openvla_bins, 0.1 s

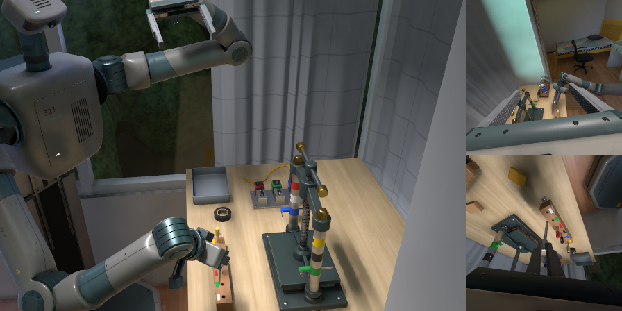R -30 263 1095, 36 37 86, -84 -27 46, 13. L -120 -306 1109, 32 78 -54, -95 24 -21, 128. Camera 1756, -1 -86 -52

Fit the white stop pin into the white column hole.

129 126 131 124 125 123 0 128 128 128 128 128 128 255
